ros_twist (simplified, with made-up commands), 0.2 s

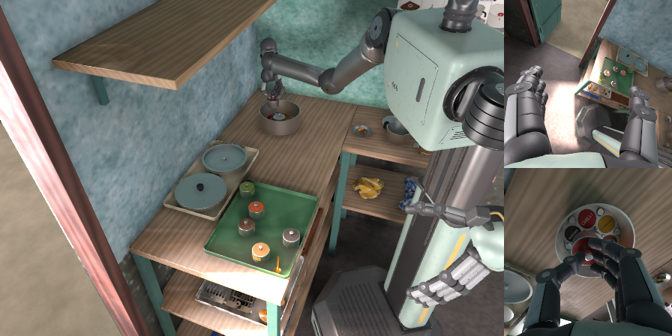R 325 -732 154, -8 -4 -100, -97 -24 9, 9, tips 0 -13 145, 23 10 145, 0 14 147, -23 10 145. L 332 447 526, 66 -40 -64, -30 -92 27, 126, tips 0 76 145, 23 -74 147, 0 -74 147, -23 -74 147. Base. Camera 637 773 1026, -10 -75 -65, -99 16 -4

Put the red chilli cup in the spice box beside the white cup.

right_twist: {linear: {x: -0.015, y: -0.137, z: -0.031}, angular: {x: 0.08, y: 0.06, z: -0.39}}
right_gripper: {position: 0.000}
right_thumb: {thumb_x: 0.000, thumb_y: 0.000, thumb_z: 0.000}
right_index: {index_x: 0.000, index_y: 0.000, index_z: 0.000}
right_middle: {middle_x: 0.000, middle_y: 0.000, middle_z: 0.000}
right_ring: {ring_x: 0.000, ring_y: 0.000, ring_z: 0.000}
left_twist: {linear: {x: 0.001, y: -0.003, z: 0.001}, angular: {x: 0.00, y: 0.00, z: 0.00}}
left_gripper: {position: 0.126}
left_thumb: {thumb_x: 0.000, thumb_y: 0.000, thumb_z: 0.000}
left_index: {index_x: 0.000, index_y: 0.000, index_z: 0.000}
left_middle: {middle_x: 0.000, middle_y: 0.000, middle_z: 0.000}
left_ring: {ring_x: 0.000, ring_y: 0.000, ring_z: 0.000}
cmd_vel: {linear: {x: 0.000, y: 0.000}, angular: {z: 0.00}}
